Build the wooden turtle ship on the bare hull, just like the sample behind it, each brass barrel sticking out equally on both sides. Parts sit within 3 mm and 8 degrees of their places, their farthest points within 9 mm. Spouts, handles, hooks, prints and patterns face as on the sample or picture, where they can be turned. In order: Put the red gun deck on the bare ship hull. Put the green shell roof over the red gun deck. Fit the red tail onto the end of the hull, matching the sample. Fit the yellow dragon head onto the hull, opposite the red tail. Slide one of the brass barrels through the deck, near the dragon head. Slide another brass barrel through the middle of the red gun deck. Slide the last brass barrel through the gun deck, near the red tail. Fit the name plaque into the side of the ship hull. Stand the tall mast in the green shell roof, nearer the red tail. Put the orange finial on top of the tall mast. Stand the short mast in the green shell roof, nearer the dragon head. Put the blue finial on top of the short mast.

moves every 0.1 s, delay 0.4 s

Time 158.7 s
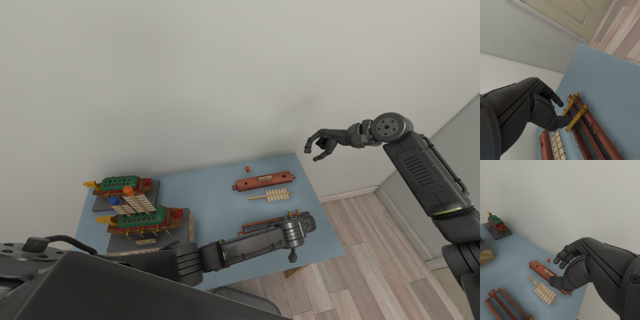C552 R553617346455587478457500590022t513522604i520557606m505557605r492533556l482533550e601593264 L553681315491591541402500479010t512476604i512444605m505464562r491466555l482467550e464625270 E515552

hold
hold
L497500500
hold
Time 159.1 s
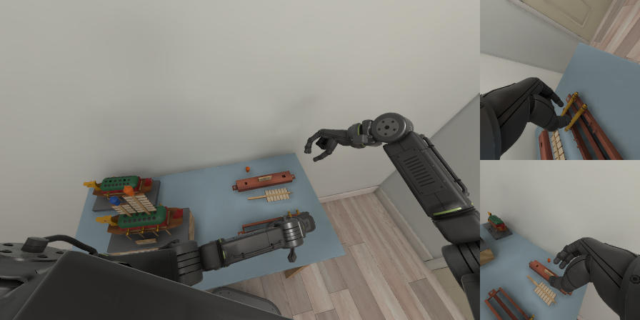C552 R554617346455587478457500590022t513522604i520557606m505557605r492533556l482533550e601593264 L553682315491591541402500479010t512476604i512444605m505464562r491466555l482467550e464624271 E515552

hold
hold
L498504500
L498508502e502498507
L497514503e503496512
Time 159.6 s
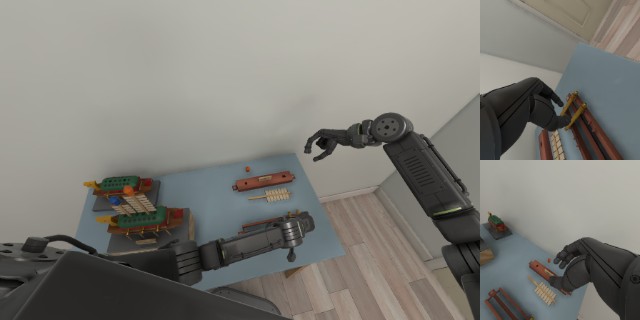C552 R554617346455587478457500590022t513522604i520557606m505557605r492533556l482533550e601593264 L552682315491591541402500479010t512476604i512444605m505464562r491466555l482467550e464624271 E515552

L497518504e504494515
L497518505e505494514
L497517504e506495511
L498514503e506495509
L498511502e506496508
